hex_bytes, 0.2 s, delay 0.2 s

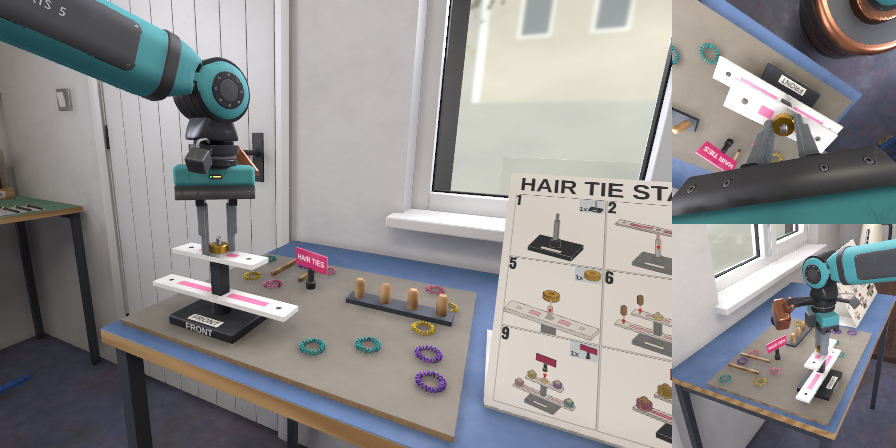R -179 160 522, 0 100 0, -95 0 -32, 27. Camera 1059, 1 23 97, 100 -3 0

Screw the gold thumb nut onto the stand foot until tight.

8097FE8017FF7FFCCAFFF
